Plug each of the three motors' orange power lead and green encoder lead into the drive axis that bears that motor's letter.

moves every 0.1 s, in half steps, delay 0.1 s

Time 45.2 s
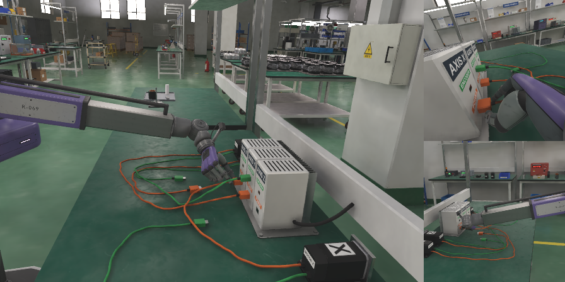C519 R521614486571566476470497405009t515528621i515567623m507536584r492531577l482531567e467580519

R498494499t500499501i500501500
R493478498t500496501i500503500
R487458498i500503500
R477430494
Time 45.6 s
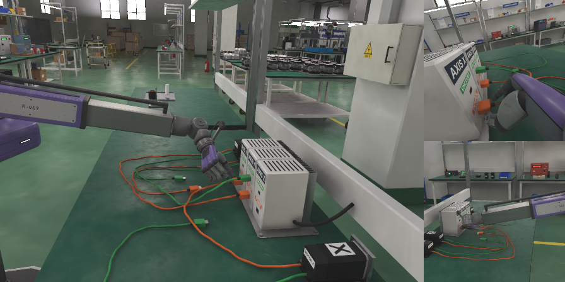C519 R520612486571566476470497405012t515525622i515569623m506537587r492532578l482532570e467578519

R468412485
R457418461501498502500
R445440437
R441470418502498501500
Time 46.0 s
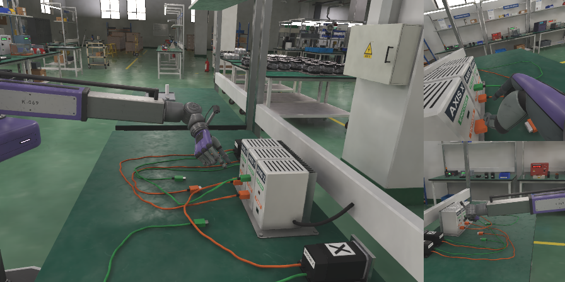C519 R513597481571567477471498404015t515524622i515571623m506537587r492532579l482532570e461565515

R441492409502498501500
R442504405
R441508403501498502500
R441508403501498504500
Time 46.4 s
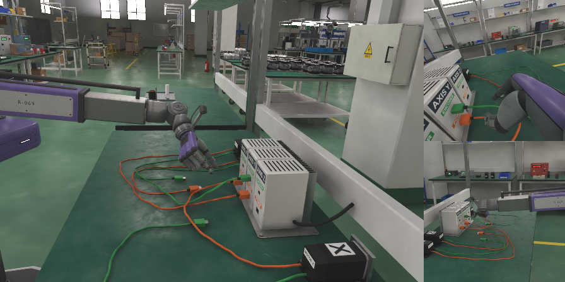C519 R501596461570568479472499404015t515524622i515571623m506537587r492532579l482532570e446562495

R442510405
R443520411502498501500
R443534415502498501500
R449550428501498504500
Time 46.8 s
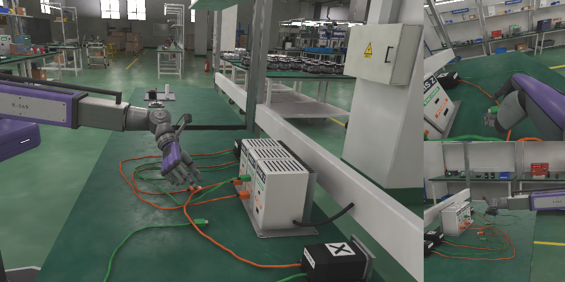C519 R490600443570569481474500403015t515524622i515571623m506537587r492532579l482532570e435565479

R456560444501500504500
R470552465
R483534480501500502500
R495522489
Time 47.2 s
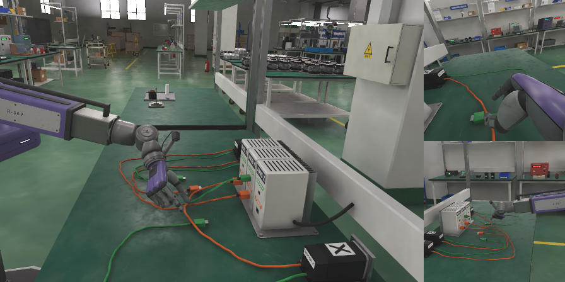C519 R484610435569570482475500403015t515524622i515571623m506537587r492532579l482532570e430571473

R500516492
R502510493
R501506496
hold
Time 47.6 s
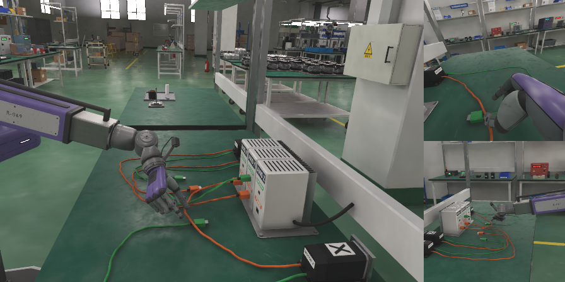C519 R484613433568571482475499403015t515524622i515571623m506537587r492532579l482532570e430574472

R499500498
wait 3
R504498499501496504500
R510500499502492508500
R523502499503488516500
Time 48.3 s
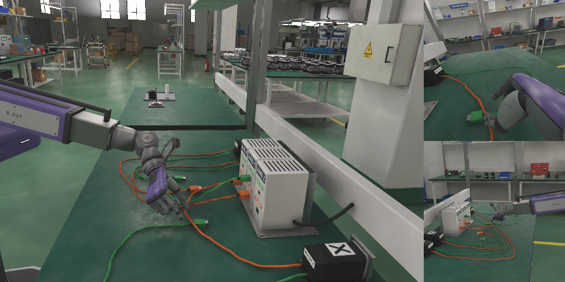C519 R485614433567572483476500403015t515524622i515571623m506537587r492532579l482532570e431574471

R532506501505484524500
R538506501504482528500
R540506500504480526500
R534508500503482524500
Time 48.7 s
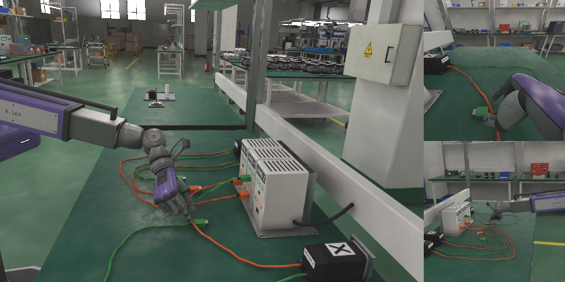C519 R490615434558581491485499401015t515524622i515571623m506537587r492532579l482532570e437572468

R525512499504486520500
R514520498504492511500
R508526500501496504500
R502522499
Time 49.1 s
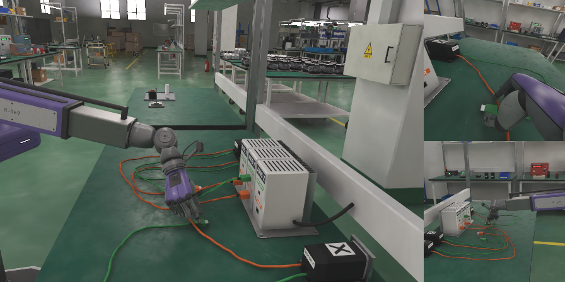C519 R495618434547588498495500400015t515524622i515571623m506537587r492532579l482532570e445571466

R500512500
hold
hold
Rt500503500i500495500
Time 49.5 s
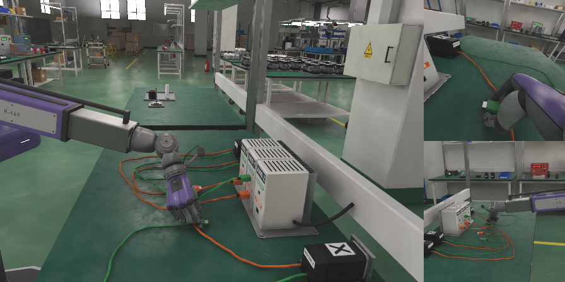C519 R496622434547588498496500400015t515524622i515571623m506537587r492532579l482532570e446574466

Rt500507500i501492499
hold
Rt500506500
Rt500502499i500502500
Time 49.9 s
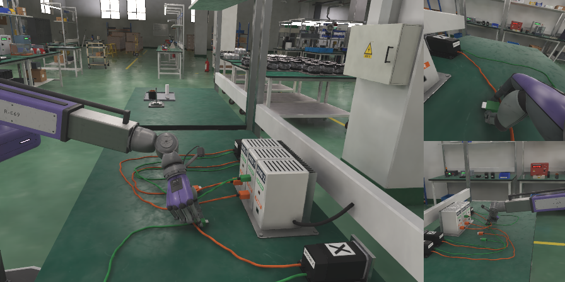C519 R496622434547588498496500400007t515529623i516564622m506537587r492532579l482532570e446574466

Rt500506498i500497500m500499498r500499498l500500499
Rt501510496i501491498m500498496r500499496l501499497
Rt500507498i501492499m500498496l501499496
Rt500503499i501496499m500498496r500499496l501499496
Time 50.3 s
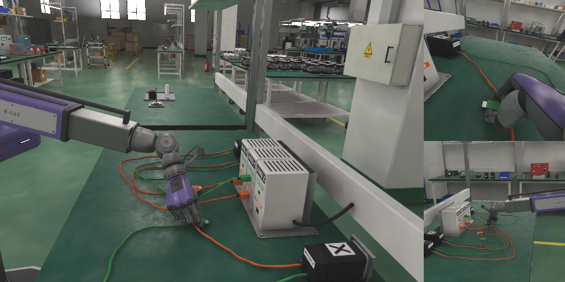C519 R496622434547588498496500400004t515531622i515564622m506535584r492531576l483531567e446574466

Rm500498496r500499496l501499496
Rm500498496r500499496l501500497
Rt500505499m500499496r500499496
Rt500507499i500495499r500499496
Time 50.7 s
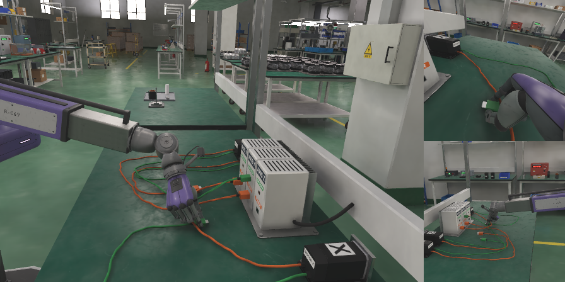C519 R496622434547588498496500400004t515530622i516564623m506533579r492530572l483531563e446574466

hold
R498490499
R498472499500498500500
R499446498500496500500
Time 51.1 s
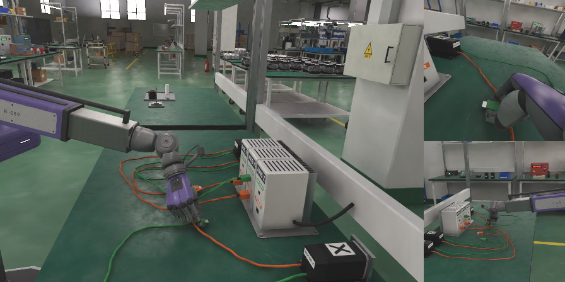C519 R496621434547588498496500400003t515531622i515565623m506533578r492529570l483531562e446574466

R502420499500492500500
R523422501500490500500
R556450506500490500500i501493499m500500499r500500498
R575490506500490500500t501508498i501492499m500500498r500500497l500500499
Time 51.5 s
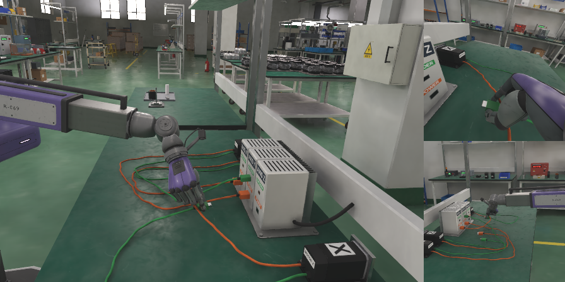C519 R499607435547588500501500400003t515531622i515565623m506533578r492529570l483531562e446563465

R569518508499492498500t501509497i501491498m500500497l500500498
R545538505499494498500t501511497i501490498m500499496r500499496l501500497
R524546503t501512496i502489498m500499496r500500496
R508550500t501513496i502488497m500500496r500500496l501500498
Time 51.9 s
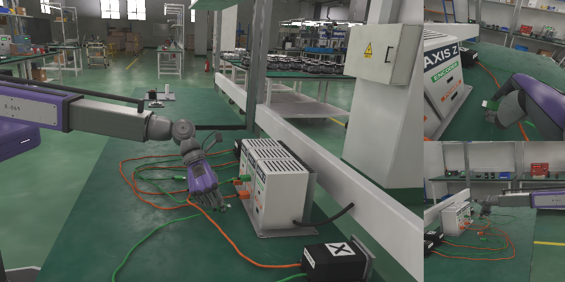C519 R512613436547588502506499400002t515531622i516563622m507532573r492529567l483531559e458567465

R499550498t500509497i501492498
R498538499t500506498i500495499m501500500l500500501
R498524499m500500503r499501500l500500503
Rt500503499i500497499m500500501l500500501
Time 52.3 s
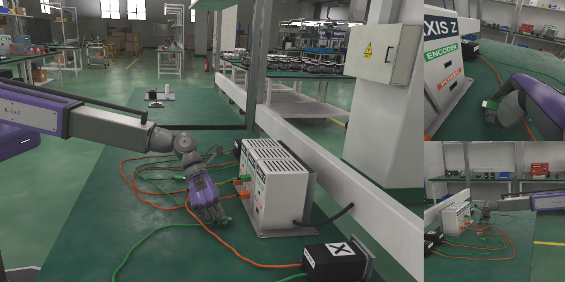C519 R512621436547588502506499400003t515531622i515564622m507533572r492529565l483531558e459574465

R498500499t500500501i500499500m499500499r500500499l500500499
Rt500499500r500499499
Rt500499500i501500500
Rt500498500l501500500
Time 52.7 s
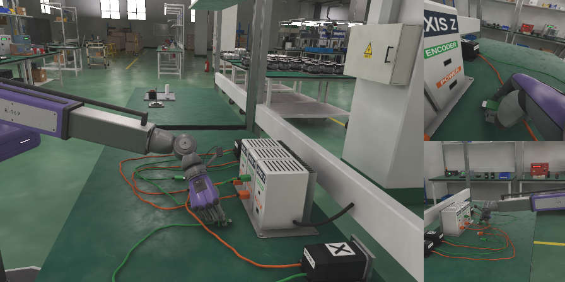C519 R512622436547588502506499400004t516530622i516566623m506533571r492528566l483531557e459575465

Ri500501500
Rt499495500i499504500
Rt499494500i499505500
Rt499494500i500503500
Ri500499500
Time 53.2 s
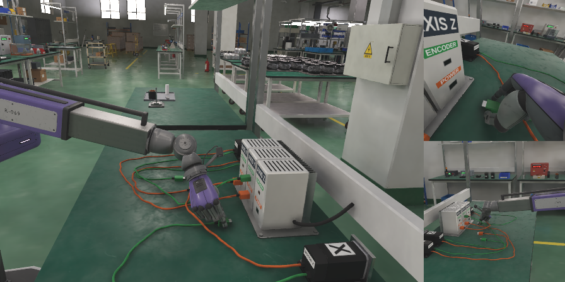C519 R512622436547588503506499400010t516526622i515569623m506533571r492528566l483531557e459575465

hold
Ri500497500
R498494499501504498500
R496484499500508494500
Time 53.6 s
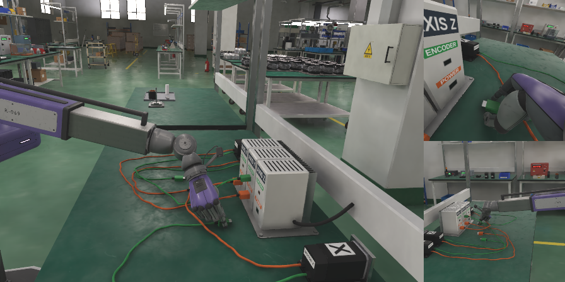C519 R512622436547588503506500400011t515524622i516567623m506532571r492528566l483531557e459575465

R490472501498516488500i500501500m500501503r500501502l500500502
R482462501497524482500i500503500r500500503l500500506
R472462504497528478500t500501500m500502510r499502506l500501509
R464470507497530476500i499503500m500502507r499502506l499501506
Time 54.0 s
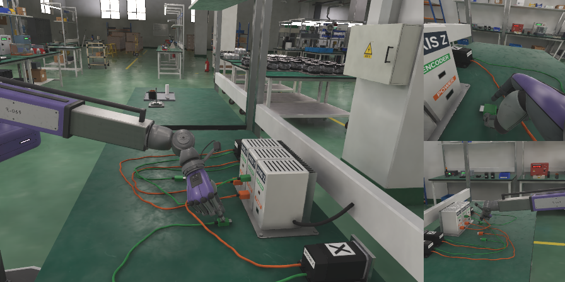C519 R510616436555584495494499400013t515523622i516568623m506533574r492529569l483531561e457573468

R456478507497530476500r500502506l500501504
R454484506495528478500m500501503r500501504l500501502
R457488505497522482500i500501500m500501503r500501504l500501505
R470494503498516488500m500501503l500501505
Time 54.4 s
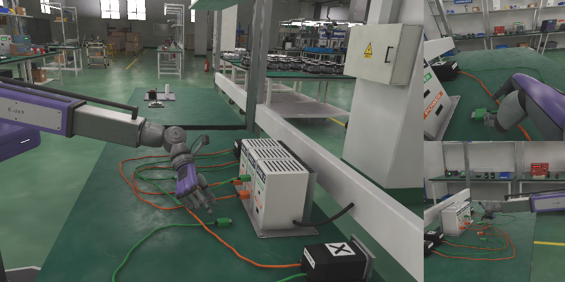C519 R502612437565574482474499403014t515524622i515570623m506535581r492531576l482532566e450573474

R483500499500510492500m500501503
R494506495
R500510494m500500502
R502508493m500500502
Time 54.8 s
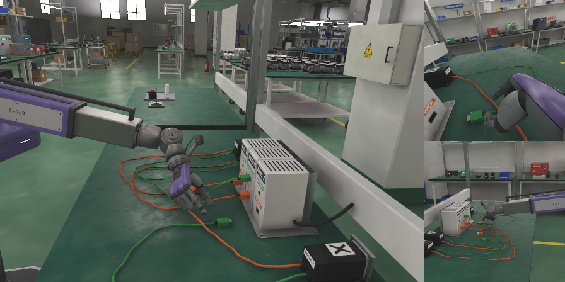C519 R500612437568570478469500405014t515524622i515571623m506536585r491532578l482532570e447574476

R501504496
hold
hold
hold
R508504500500498500500
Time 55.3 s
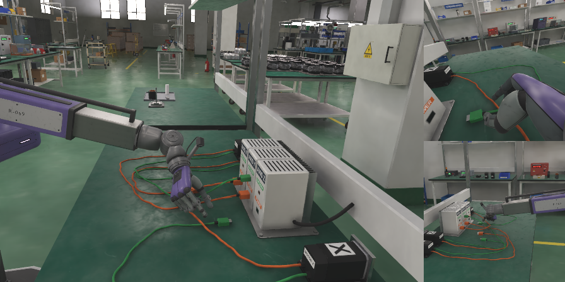C519 R500613436567570478469500405014t515524622i515571623m506536586r491532578l482532570e448575475

R519512500500496500500
R529522499500492500500
R533528498500492500500
R525532501500494500500
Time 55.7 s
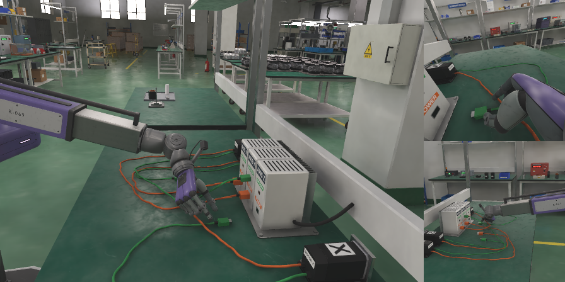C519 R505618437568571481473500404014t515524622i515571623m506536586r491532578l482532570e452579475

R515532500
R506520500
R502510499
hold
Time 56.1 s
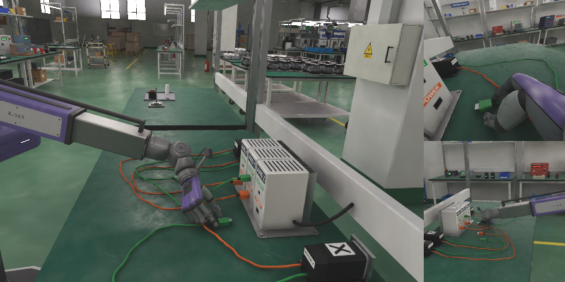C519 R508622437568571481474500404014t515524622i515571623m506536586r491532578l482532570e454583475

Rt499502500i500495500
Rt499505500i501492499
hold
Rt499506500
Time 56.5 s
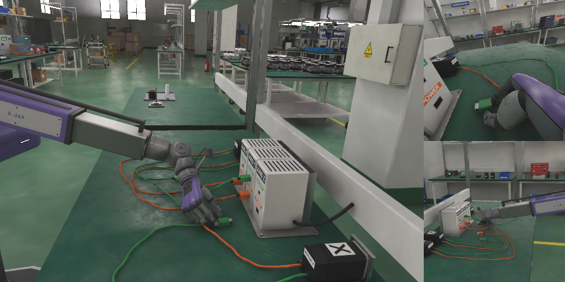C519 R508622437568571481474500403009t516527622i515565623m506536586r491532579l482532570e454583475

Rt498505500i499504501
Rt498505500
Rt498506499
Rt498506499i500502500
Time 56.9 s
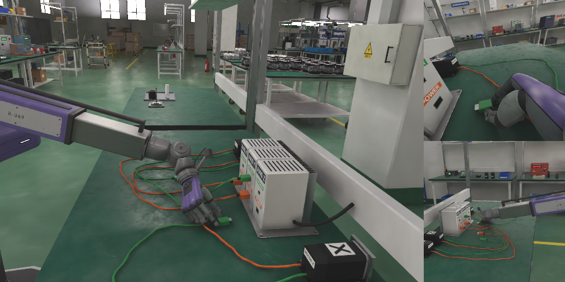C519 R508622437568571481474500403005t517532623i515568623m506536586r491532579l482532570e454583475

Rt498506499
hold
Rt499504500
hold
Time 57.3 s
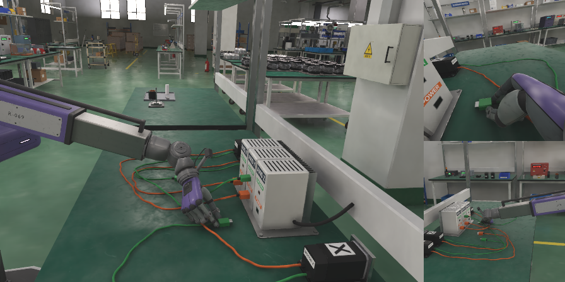C519 R508622437568571481474500403001t516537622i515569623m506536586r491532579l482532570e454583475

Rt499504500
Rt499503499i500495500
Rt499507497i501490499m500499497r500499496l501499498
Rt500510495i502487498m500498496l501499496
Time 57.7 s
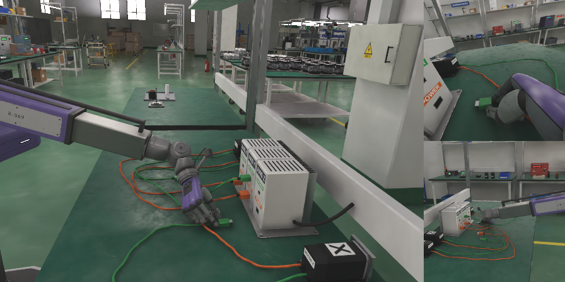C519 R508622437568571481474500403000t516539622i515568623m506536586r491532578l482532570e454583475

Rt500511496i502488498m500498496r500499496l502499496
Rt500511496m500498496r500499496l502499496
Ri501489498m500498496r500499496l501500496
Rm500499496r500499496l501499496
Rm500499496r500499496l501499496
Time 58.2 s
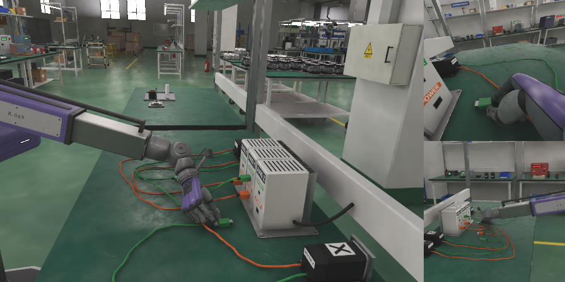C519 R508622437568571481474500403000t517539622i515566623m506534581r491530573l484531563e454583475

Rm501499496r500499496l501500496
Rm501499496r500499496
Rm500499496r500499496
R498490499m500499496r500500496l500500498
R498470499m500499496r500500496
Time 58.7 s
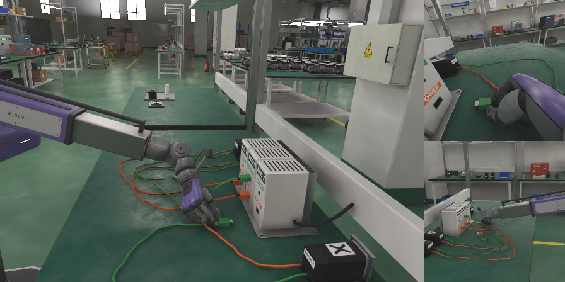C519 R508622437568571481474500403000t516539622i515566623m507532575r492529568l484531558e454583475

R498442499t500510496i502490498m500500496r500500496
R498412499t499506498i501494499m500501498l500500501
R496398507t499505498i501495499m500501502r500501499l500500504
R495394525500500500500t499506498m500501504r500501501l500501505
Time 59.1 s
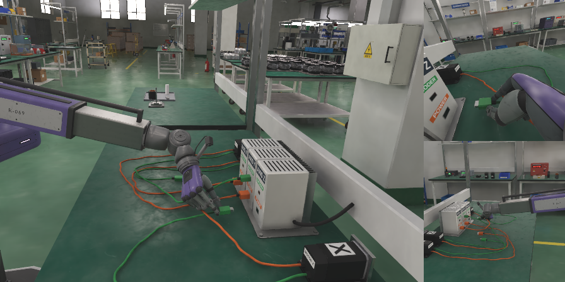C519 R508607437568571481474500404000t516539622i515567623m507533572r492529566l483530557e453570475

R492416550t500507498i501493499
R490448578501498502500t500508497i501491499m500500501r500500499
R488476598501496504500t501509497i501490499m500500499r500500497l501500500
R487492607501496504500t500510496i501489498m500499497r500500496l501500499
